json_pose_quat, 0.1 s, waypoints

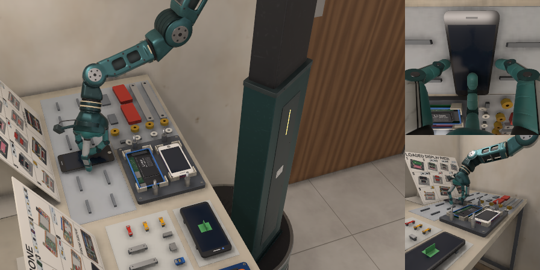R 236 438 15, 0 0 -100, 45 -89 0, 66, tips 0 -57 152, 50 29 153, 9 -5 134. Base. Camera -661 1200 1030, 43 -64 -63, -82 -58 3
{"arm": {"position": [0.236, 0.438, 0.015], "rotation": [0.001, 0.972, 0.233, 0.002], "gripper": 0.066, "thumb": [0.000, -0.057, 0.152], "index": [0.050, 0.029, 0.153], "middle": [0.009, -0.005, 0.134]}, "base": [0.000, 0.000, 0.000]}

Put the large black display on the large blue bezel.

{"arm": {"position": [0.236, 0.438, 0.014], "rotation": [0.001, 0.971, 0.238, -0.001], "gripper": 0.062, "thumb": [0.000, -0.051, 0.152], "index": [0.049, 0.028, 0.153], "middle": [0.010, -0.005, 0.134]}, "base": [0.000, 0.000, 0.001]}
